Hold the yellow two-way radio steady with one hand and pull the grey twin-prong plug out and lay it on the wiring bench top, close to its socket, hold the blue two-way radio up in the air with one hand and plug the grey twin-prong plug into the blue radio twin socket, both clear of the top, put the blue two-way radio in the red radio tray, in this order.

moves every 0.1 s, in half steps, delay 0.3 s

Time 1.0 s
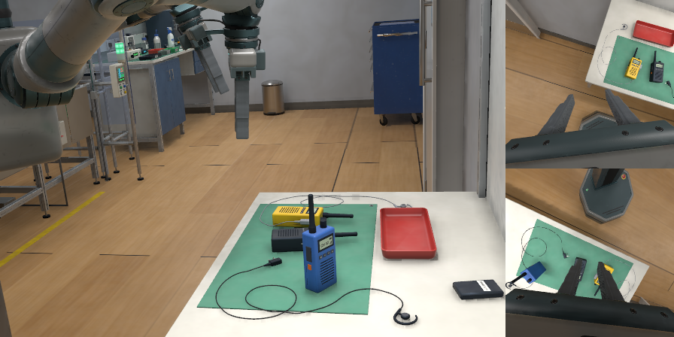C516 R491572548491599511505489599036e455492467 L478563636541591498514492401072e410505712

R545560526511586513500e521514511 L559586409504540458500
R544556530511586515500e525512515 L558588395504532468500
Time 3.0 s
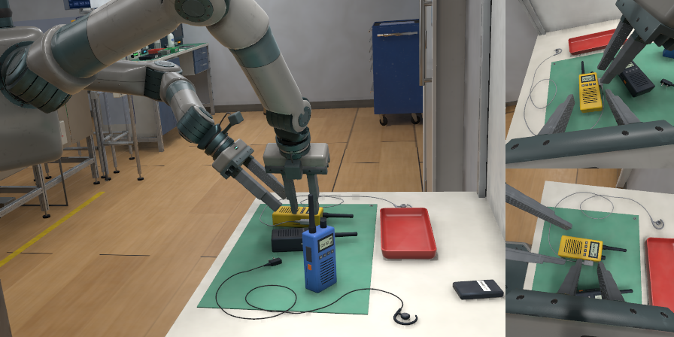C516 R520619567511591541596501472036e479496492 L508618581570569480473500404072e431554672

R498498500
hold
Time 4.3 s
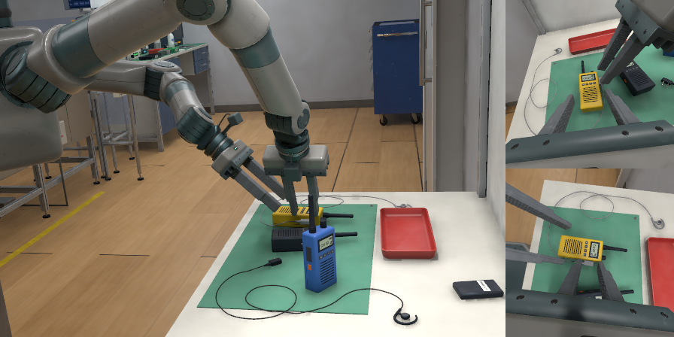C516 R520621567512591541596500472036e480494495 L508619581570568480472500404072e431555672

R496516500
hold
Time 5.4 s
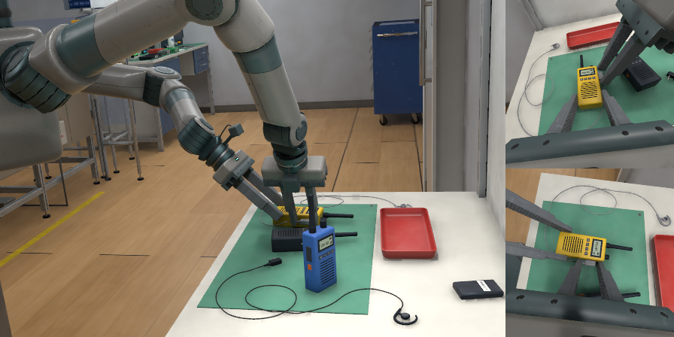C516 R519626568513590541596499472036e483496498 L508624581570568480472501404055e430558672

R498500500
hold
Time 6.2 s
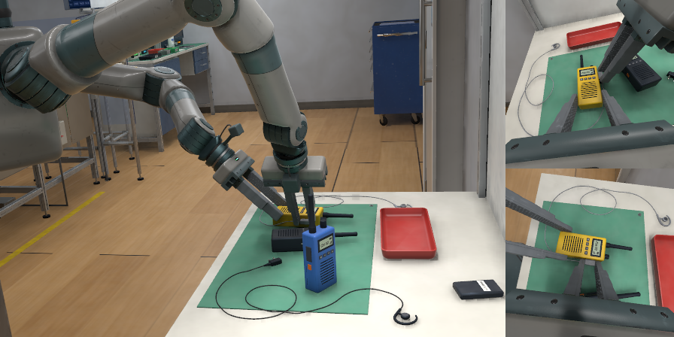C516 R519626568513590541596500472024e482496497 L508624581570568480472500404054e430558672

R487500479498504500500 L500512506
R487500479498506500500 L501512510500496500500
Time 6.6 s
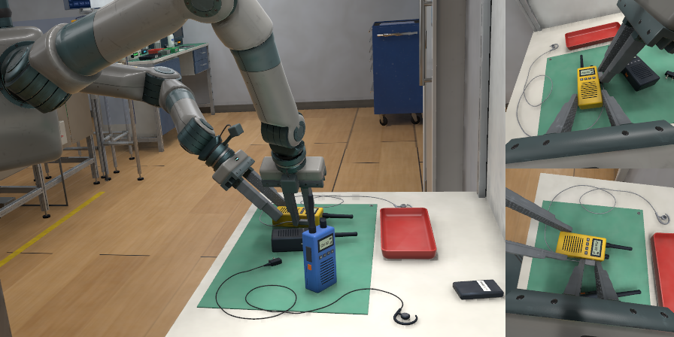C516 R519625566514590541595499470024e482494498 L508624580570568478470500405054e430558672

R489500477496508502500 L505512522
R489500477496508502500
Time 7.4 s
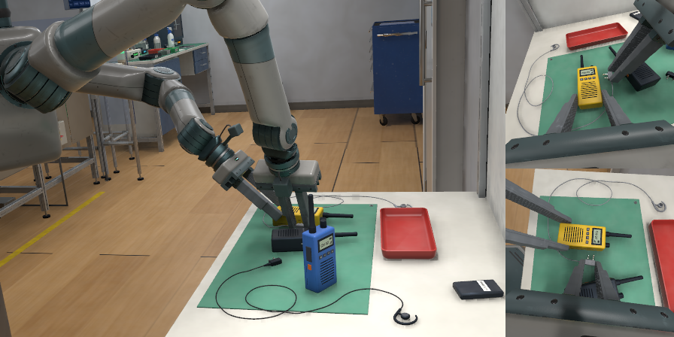C516 R517626561517590539593499462024e482488504 L508624581570568479471500404054e430558673

hold
R498498502 L500512508
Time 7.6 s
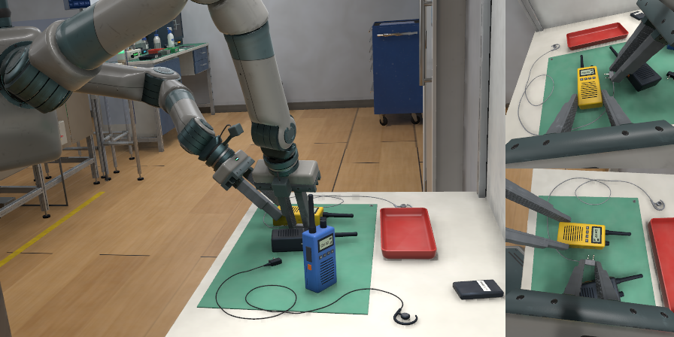C516 R517626561517590539592499462024e483488505 L508624582570568479471500404054e430558673

hold
R498502502500498500500 L500510506
R496508500500496500500 L498506504
R496514500 L498502500
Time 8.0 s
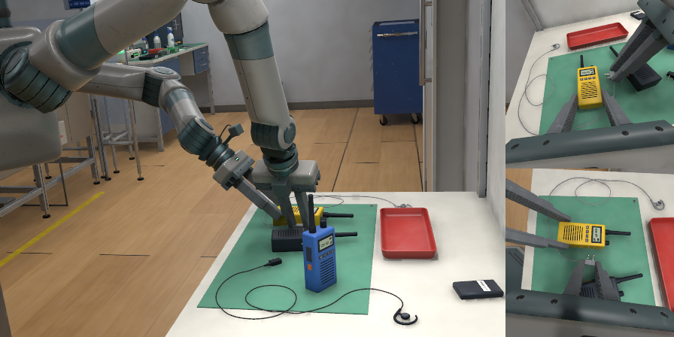C516 R517626561517590539592499462024e483488505 L508624582570568479471500404054e430558673

R496516500500494500500 L496500498
R496514500 L496498496
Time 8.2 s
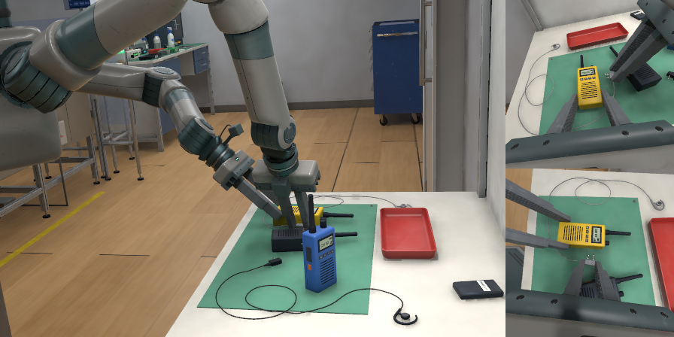C516 R517626561517590539592499462024e483489504 L508624582570568479471500404054e430558673

hold
hold
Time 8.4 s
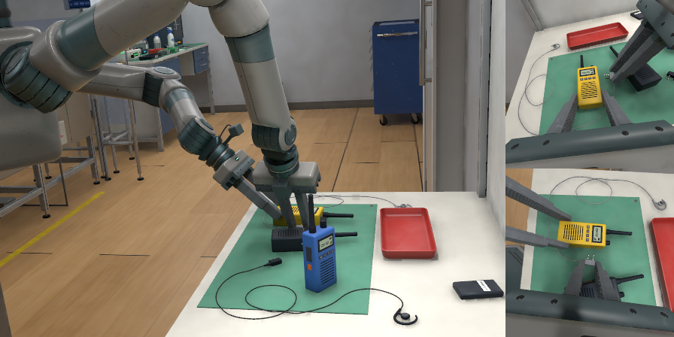C516 R516627561516590539593499463024e483490504 L508624582570568479471500404054e430558673

hold
R496500502 L496498500
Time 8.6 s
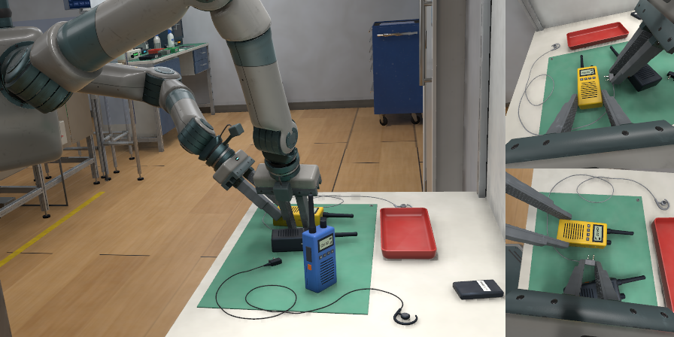C516 R517629561516591539593499464024e483492502 L508624582570568479472500404054e430558672

hold
hold
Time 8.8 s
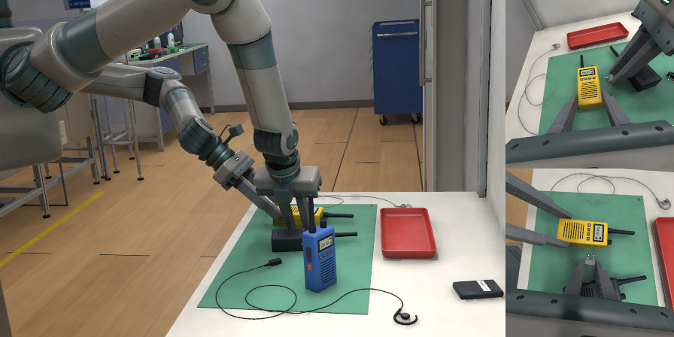C516 R516629561516590540594499465024e483492502 L508624581570568480472500404054e430558672

hold
R494500500500498500516 L498498502500500500517
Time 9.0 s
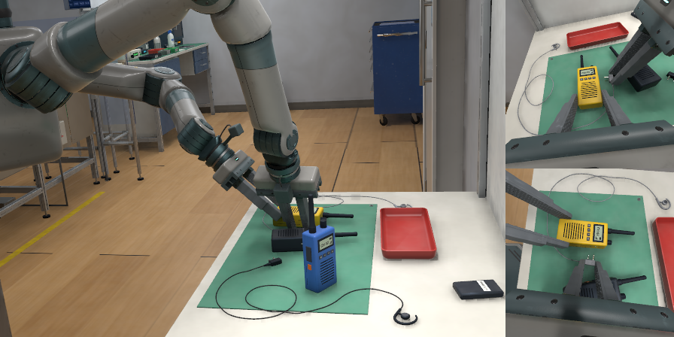C516 R516629561516590540594499465024e483492502 L508624581570568480472500404054e430558672

L500494502
R494500502 L500478500
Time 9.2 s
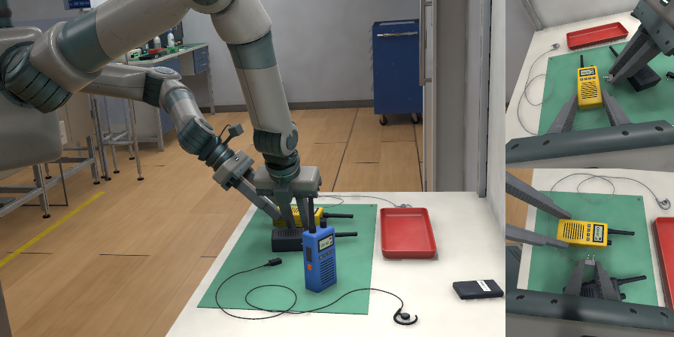C516 R516629561516590540594499465024e483492502 L508624581570568480472500404054e430558672

R496496502 L496456502
R496484504498500502500 L484436503
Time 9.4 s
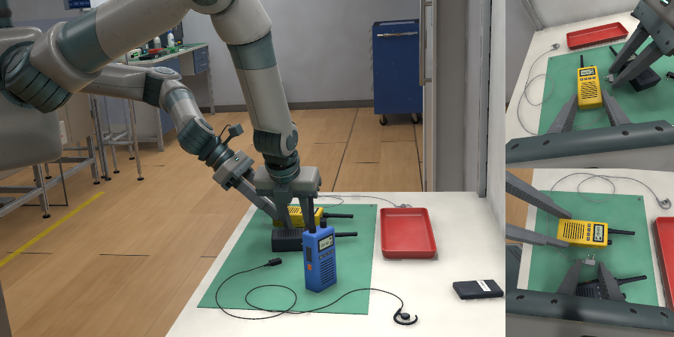C516 R516629561515590540594500465040e483492501 L508624581570568479472500404072e430558672

R498472504494500504500 L472426508e503460522
R500472508484500507500 L463428512
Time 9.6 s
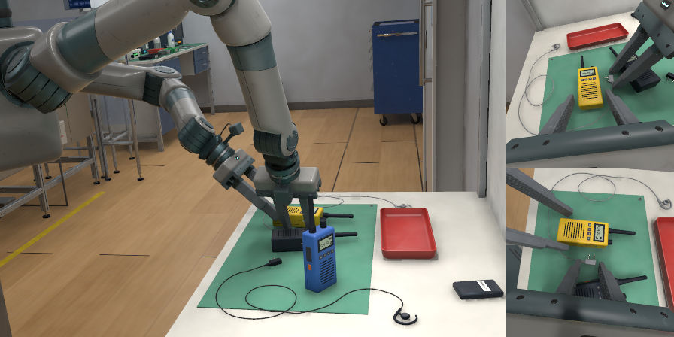C516 R516629561515590540594500465040e483492501 L508622581570568479472500404071e431556672

R499478510473500511500 L463436512
R503484516461500514500 L473458509
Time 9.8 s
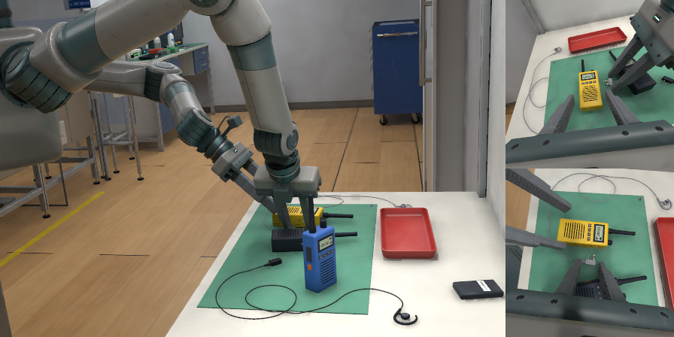C516 R516628561514591539594500465040e482492500 L507616582570568479472500404071e431553674

R503488520453500517500
R503488520451500517500e532486618
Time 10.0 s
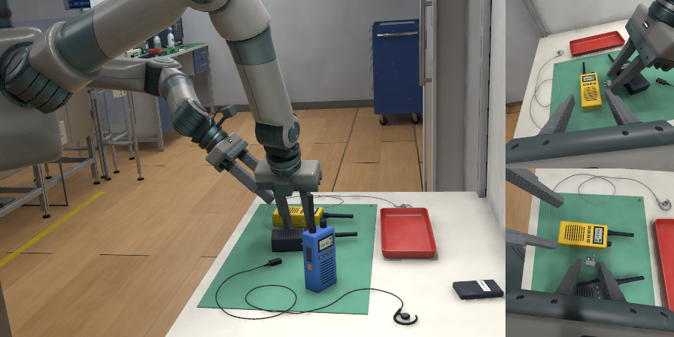C516 R516626561512593534594500465040e482489504 L504611582570568479472500404071e431550676

R501488518453500517500e529504596 L496496500
R501488514463500514500e522512567
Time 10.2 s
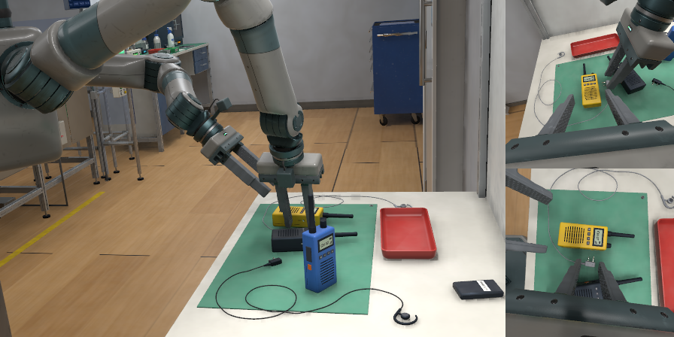C516 R517625563508597523594500465040e485485513 L503609583570568479472500404071e431548677

R499490510471500510500e517514547
R500492506e513514527
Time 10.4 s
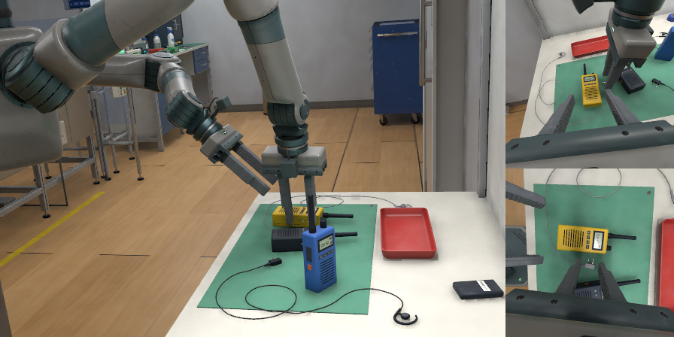C516 R517624564503600509594500465040e487484522 L503609583570568479472500404071e431548677

Re507510510
hold
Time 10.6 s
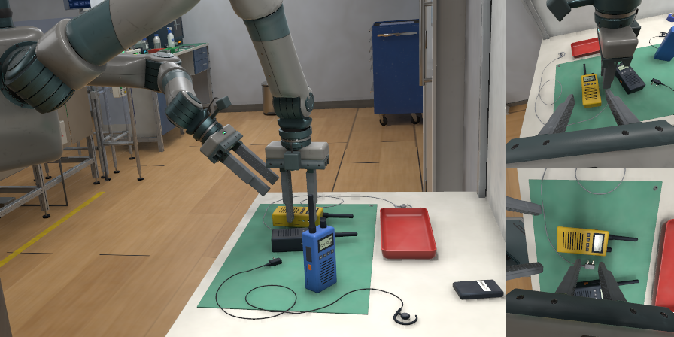C516 R518623565500600501594500465040e488485526 L502609583570568480472500404071e431548677

hold
hold
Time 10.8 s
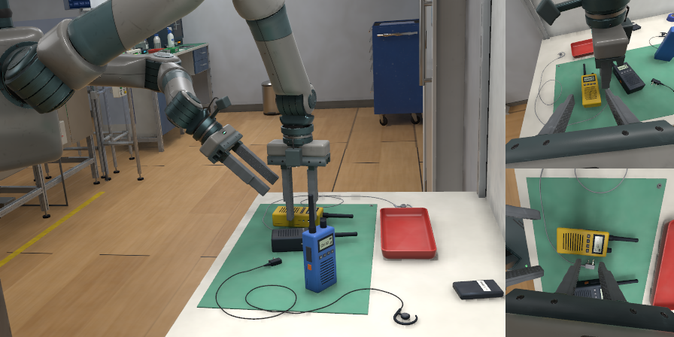C516 R518623565499600497594500465040e489486528 L502608583570568480472500404071e431548677

hold
hold
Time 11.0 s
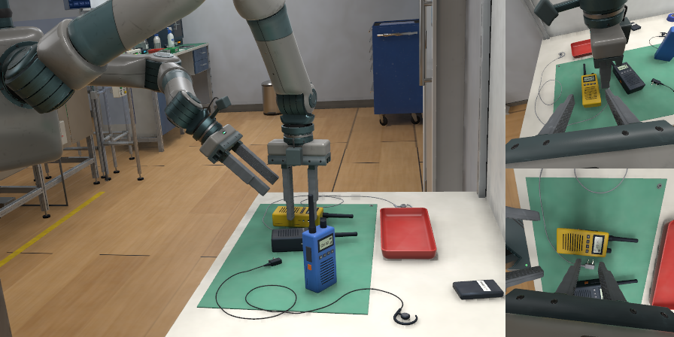C516 R518623565499600497594500465040e489486528 L502608583570568480472500404071e431548677

R496496502
R494496502
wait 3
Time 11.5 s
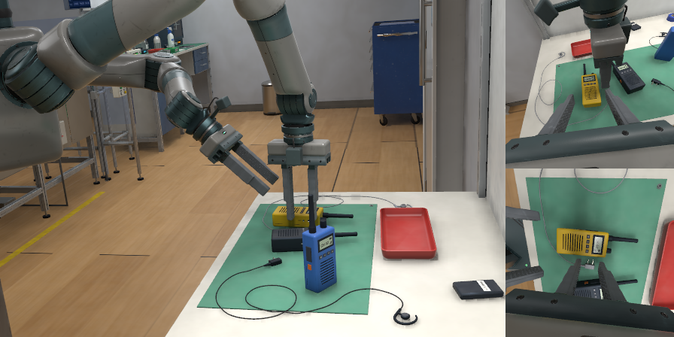C516 R518623566498600497594500465040e489486528 L502609583570568480472500404071e431548677

R498508500500502500500
R500520500e512528497
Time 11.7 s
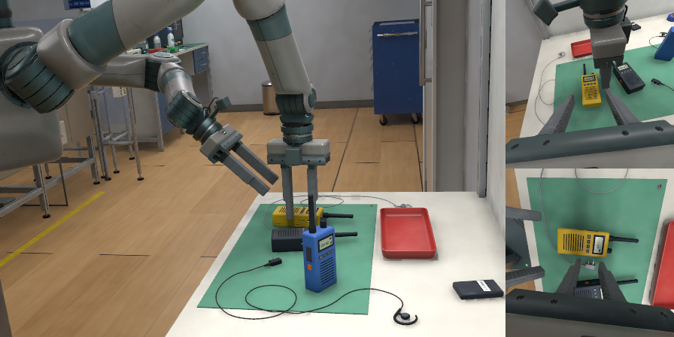C516 R517623566499600497594500465040e489486528 L502608583570568480472500404071e431548677

R502528500e516536495
R500528500500502500500e517540491
R500526500e515538491
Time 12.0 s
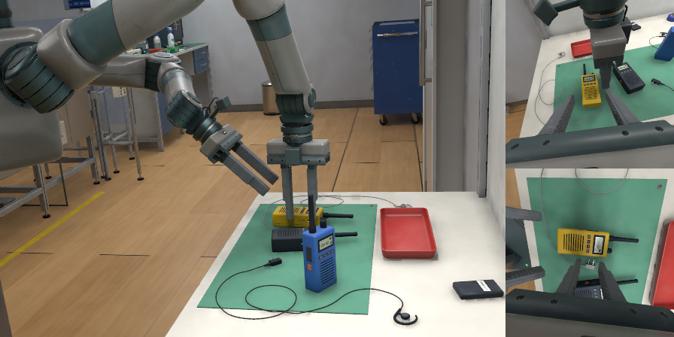C516 R517623566498600497594500465040e489487528 L502608583570568480472500404071e431548677

R498524502e513536489
R498516500e509526490
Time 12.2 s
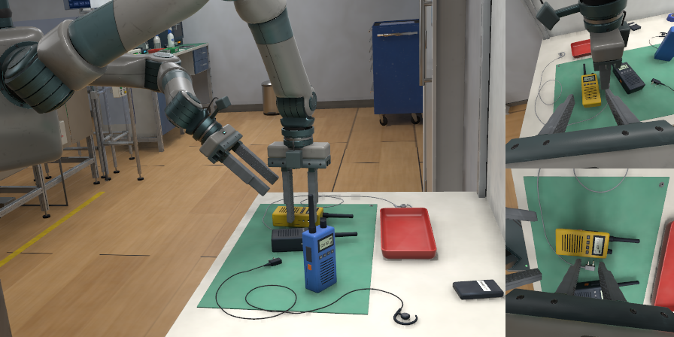C516 R518626565498600497594501465040e490489527 L502608583570568480472500404071e431548677

R498508502500500498500e506518494
hold
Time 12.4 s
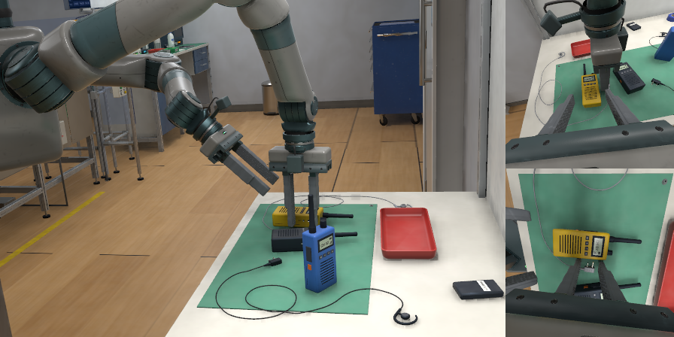C516 R518628565498600497593501464040e491492527 L502609583570568480472500404071e431548677

hold
hold
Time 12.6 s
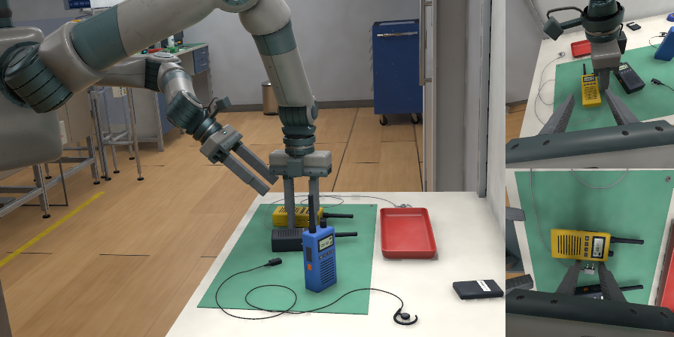C516 R518630566498600497593501464040e491493526 L502609583570568480472500404071e431548677

R496498500500500500460
hold
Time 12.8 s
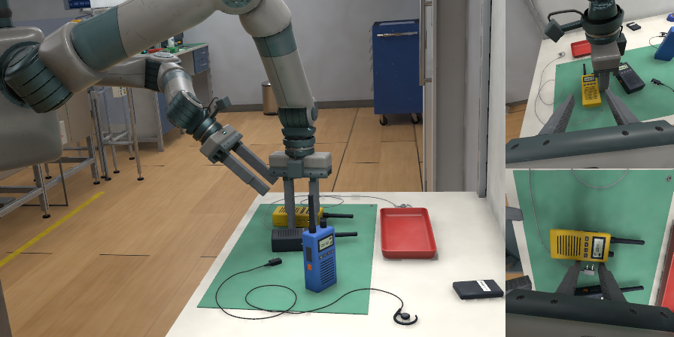C516 R518630566499600497593500464040e492493526 L502608583570568480472500404071e431548677

hold
hold
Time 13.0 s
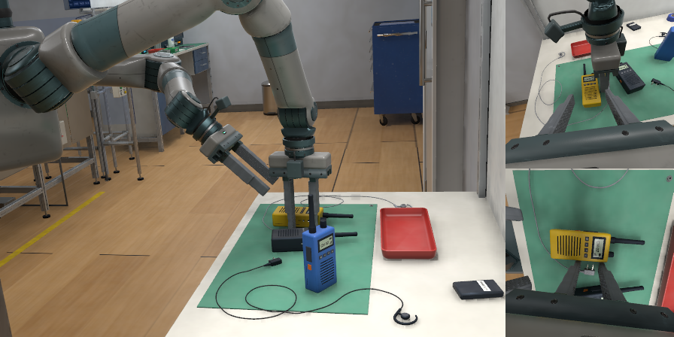C516 R518630566499600497593500464039e492493526 L502608583570568480472500404071e431548677

hold
hold
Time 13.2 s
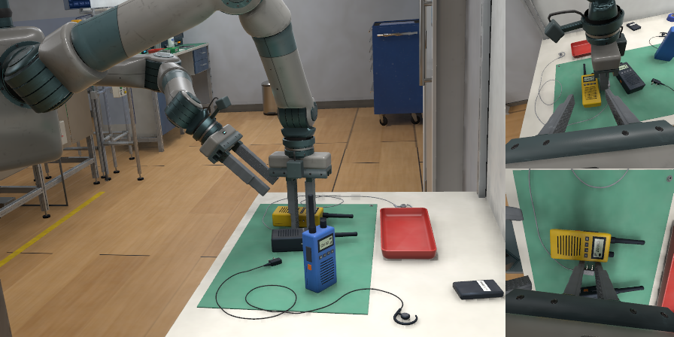C516 R518630566499600497593500464024e492493526 L502609583570568480472500404071e431548677

R498472500e495498480 L494494504494500500460
R498448502500504500500e486492457 L490492507484500499460
R494420506504514502500e477480441 L481490513472502500473
R487412509508528504500 L475488517462502502500
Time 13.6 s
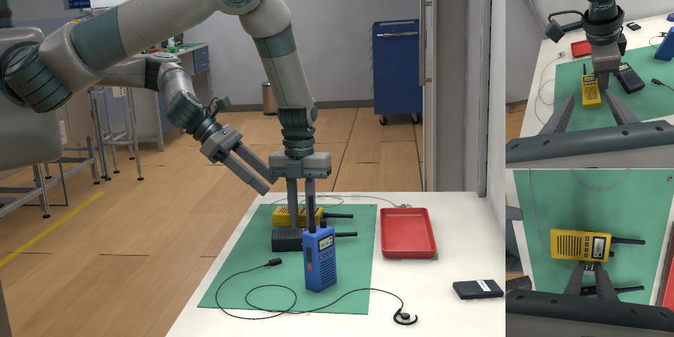C516 R518630566499600497593500464024e491493525 L502609583570568479472500404067e431548677

R481428513514544509500 L471484522450504503500
R477452517519556513500 L466480528440504503500
